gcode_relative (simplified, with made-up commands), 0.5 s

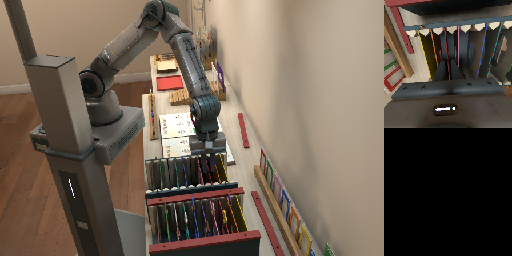R -110 -504 133, 1 0 -100, -45 89 -1, 14. Base. Camera -981 -807 847, 79 32 -52, 34 -94 -5

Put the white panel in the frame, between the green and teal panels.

G91 G1 X76.8 Y21.0 Z55.0 A-0.1 B0.4 C-0.1 S18.1
